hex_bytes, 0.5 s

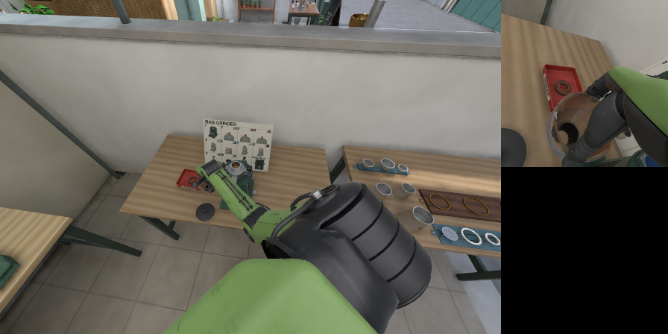R -228 725 454, 0 100 0, -62 0 78, 96, tips 14 -10 124, 21 103 125, 4 101 126, -13 97 121. Base. Head -40 53. Camera 893, 0 80 60, 100 0 0

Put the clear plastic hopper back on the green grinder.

7447A62267F780D8B326E800800800802811807800800800800800800800800800800800
